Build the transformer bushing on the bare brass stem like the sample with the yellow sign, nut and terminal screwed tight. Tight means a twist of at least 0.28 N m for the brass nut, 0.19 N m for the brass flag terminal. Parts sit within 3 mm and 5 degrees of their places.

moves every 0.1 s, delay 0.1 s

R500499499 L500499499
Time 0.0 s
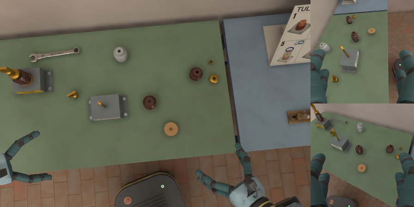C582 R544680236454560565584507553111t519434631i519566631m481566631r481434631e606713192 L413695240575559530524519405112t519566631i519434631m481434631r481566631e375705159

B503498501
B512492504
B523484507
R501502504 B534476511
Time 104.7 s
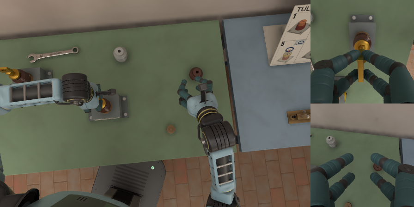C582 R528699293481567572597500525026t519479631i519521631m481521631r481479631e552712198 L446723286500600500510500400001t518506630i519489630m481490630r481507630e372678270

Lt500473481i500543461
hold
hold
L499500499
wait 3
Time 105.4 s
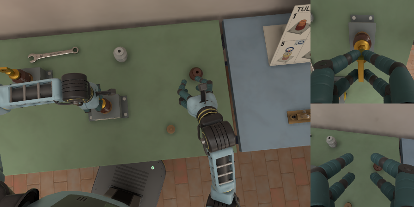C582 R528699293481567572597500525026t519479631i519521631m481521631r481479631e552712198 L446723286500600500510500400001t518507630i519490630m481490630r481507630e372678270

L499500498500499501500
L499502497500499502500
L499506497500499502500
L500509498
L500509499
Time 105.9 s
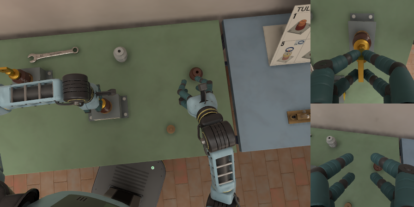C582 R528699293481567572597500525026t519479631i519521631m481521631r481479631e552712198 L446724285499600500511500401001t518507630i519490630m481490630r481507630e372679270

L500507499
L500504499
L500504498t500474482i500541463m500543462
L499503498t500476485i500539466m500543461r500459462
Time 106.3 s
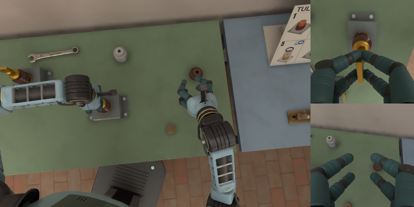C582 R528699294481567572597500525026t519479631i519521631m481521631r481479631e552712198 L446726285499600500511500401000t518504628i519493629m481490630r481507630e372679270

hold
hold
hold
L499503498t500487493i500523486m500526484r500475484
Lt501500500i500501500m500499500r500499500
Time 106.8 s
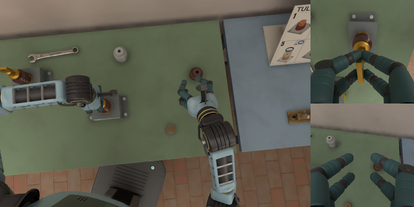C582 R528699293481567572597500525026t519479631i519521631m481521631r481479631e552712198 L446727285499600500511500401000t518504629i519492629m481490630r481507630e372679270

Lt500501500i500499500m500499500r500501500
L495500499499504500500t500501500
L495494501500524500500
L495489502500548500500
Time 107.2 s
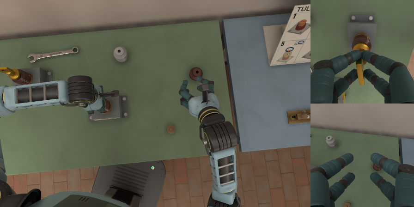C582 R529699293481567572597500525026t519479631i519521631m481521631r481479631e552712198 L448727285499600500508500400000t518506629i519490629m481488631r481510631e373679270

L496489502500566500500m500501500
L496492502500575500500m500501500r500493498
L497496502501577500500i500504498m500501500r500491496
L497496502501574500500r500489496
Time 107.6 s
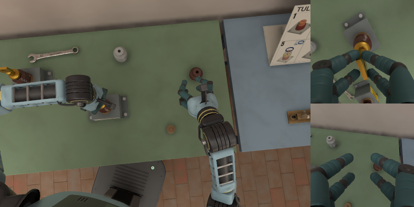C582 R528699293481567572597500526026t519479631i519521631m481521631r481479631e552712198 L447725285499600500440500420002t518506629i519488630m481489630r481516633e372676271

L497487502501554500500i500505498r500487495
L498478503500526500500i500506497r500486494
L499479503500487500500i500507497r500487494
L501486501500455500500i500507497r500488495
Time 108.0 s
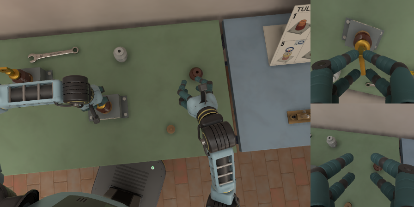C582 R528699294481567572597500526026t519479631i519521631m481521631r481479631e552712198 L446721286500600502408500462001t518507629i519490629m481489630r481508630e372673272

L501494499500434501500t500501500i500501500r500501500
L500498498500425501500t500503501i500498502m500499500r500507503
L499499498500422500500t500504501i500497502r500508503
L499499499500422500500t500504501i500497502r500506502
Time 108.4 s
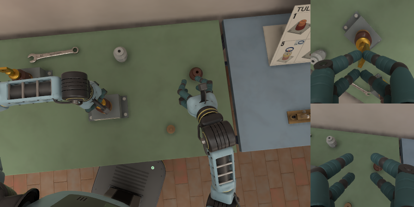C582 R528699294481567572597500525026t519479631i519521631m481521631r481479631e552712198 L447718286498600501445500416000t518508629i519492629m481489631r481506629e373674272

L499500499500422500500t500503501i500497501
L500500500500422500500i500498501r500502501
L500500499500421500500
L500499499500421500500
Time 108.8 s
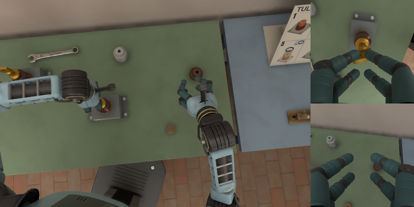C582 R528699294481567572597500525026t519479631i519521631m481521631r481479631e552712198 L446718286498600499531499405007t518512631i519489631m481488631r481511631e374676272

L500499498500422500500
L499500498500422500500
L499500499500422500500
L499502499500426501500
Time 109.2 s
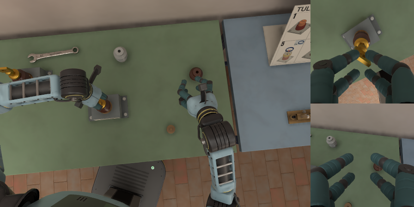C582 R528699293481567572597500525026t519479631i519521631m481521631r481479631e552712198 L447718286500600498597499476008t518512631i519488631m481488631r481512631e373679271

L500510499500446501500
L500519499500475500500
L500518499500514500500
L500512499500546500500
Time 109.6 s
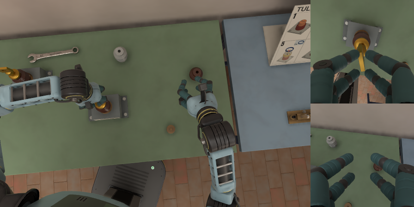C582 R528699293481567572597500525026t519479631i519521631m481521631r481479631e552712198 L446722286501600498595500530008t518512631i519488631m481488631r481512631e373681269

L501505499500567500500
L501501499500575500500
L500500499500577500500
L500500499500578499500i500503499
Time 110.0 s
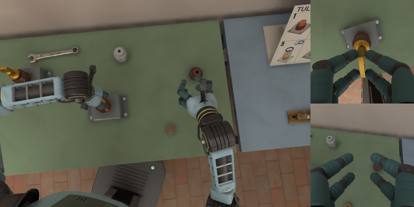C582 R528699294481567572597500525026t519479631i519521631m481521631r481479631e552712198 L447724286499600498595500470009t518512631i519486632m481488631r481513631e373680270

L500500499500579499500
L499500498500579499500r500498499
L499500499500578500500i500503499
L499500499500578500500
